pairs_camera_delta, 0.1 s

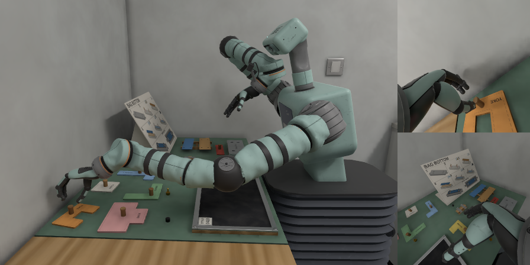R 124 -78 1017, -54 79 -28, -34 10 93, 81, tips 13 -10 103, 18 89 104, 3 90 105. L -360 184 792, -37 91 18, 92 32 24, 27, tips 13 -20 105, 20 -59 105, 5 -59 105. Base. Camera 433, 0 -97 -25

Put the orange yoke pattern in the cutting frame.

R: position x=+0 y=+0 z=+0 rotation rx=-0.1 ry=+0.0 rz=+0.1 | L: position x=-3 y=+18 z=+4 thumb thumb_x=+0 thumb_y=+0 thumb_z=+0 index index_x=+0 index_y=+0 index_z=+0 middle middle_x=+0 middle_y=+0 middle_z=+0 | base forward=+0 left=+0 turn_left=+0.0
